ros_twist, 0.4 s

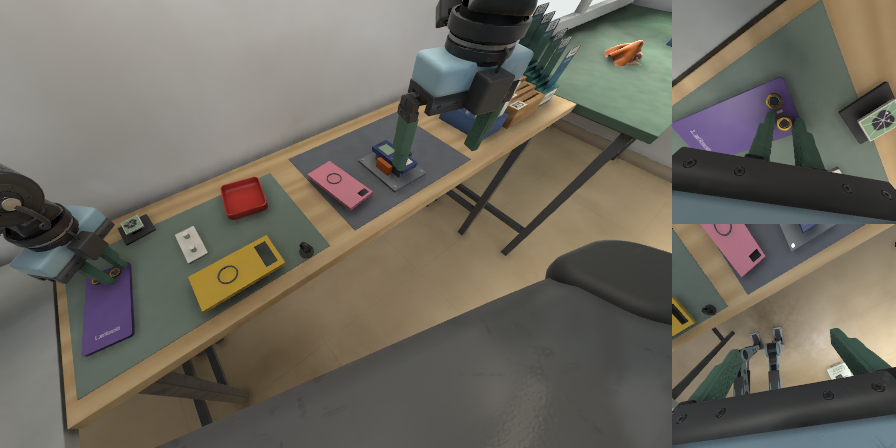R 423 -264 227, 0 0 -100, 0 -100 0, 110. L 543 284 20, 0 0 -100, 87 -49 0, 23. Base. Camera 199 -26 451, 56 -21 -80, -36 -93 0

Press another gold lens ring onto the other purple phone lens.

right_twist: {linear: {x: 0.000, y: 0.000, z: 0.000}, angular: {x: 0.00, y: 0.00, z: 0.00}}
right_gripper: {position: 0.110}
left_twist: {linear: {x: 0.001, y: -0.003, z: 0.015}, angular: {x: 0.00, y: 0.00, z: 0.00}}
left_gripper: {position: 0.023}
cmd_vel: {linear: {x: 0.000, y: 0.000}, angular: {z: 0.000}}
